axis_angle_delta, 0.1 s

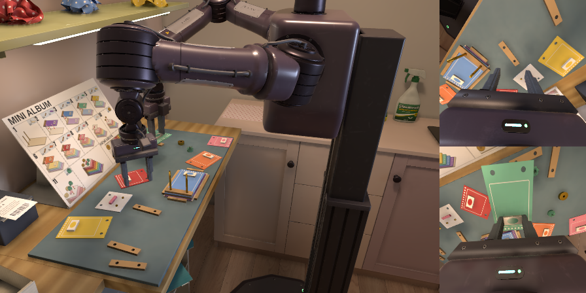R 505 -97 129, 0 0 -100, -26 -96 0, 39. L 457 156 112, 0 0 -100, 77 64 0, 54. Base. Camera 68 868 615, 20 -87 -46, -97 -23 2

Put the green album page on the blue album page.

right position: -0.7 0.5 0.0; rotation: 0.00 0.00 1.00 26.0; gripper: 2.8
left position: 4.7 4.2 -1.5; rotation: 0.00 0.00 1.00 22.0
base: 0.0 0.0 0.0
